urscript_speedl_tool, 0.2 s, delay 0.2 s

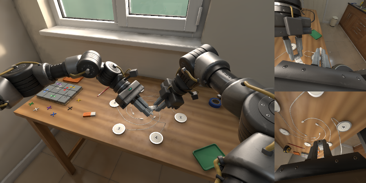R 78 445 442, -49 86 14, 16 25 -96, 17. L 33 404 374, 71 51 -49, -58 2 -82, 6. Camera 555, -1 63 78, 100 2 0

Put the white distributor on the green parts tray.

speedl(in_tool([-0.026, 0.096, -0.082, 0.10, 0.03, -0.65]), a=5) # right
rq_move(255) # right
speedl(in_tool([0.006, -0.004, -0.006, -0.22, 0.20, 0.35]), a=5) # left
rq_move(255) # left
